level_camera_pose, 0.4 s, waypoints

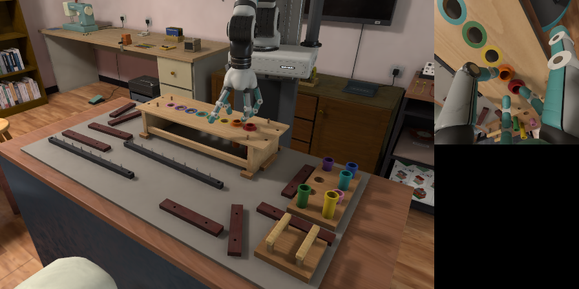R 69 408 905, 0 100 0, 82 0 -57, 52, tips 0 -35 146, 102 -33 137, 20 27 146, -20 27 146, -104 -34 137. Base. Camera 571, 0 50 87, 100 0 0
R517602476500600500582500443052t500500500i500500500m500500500r500500500l500500500 B500500500

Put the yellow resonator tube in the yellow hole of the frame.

R538601443500600500582500443064t500496500i510497491m504505501r496506501l494497495
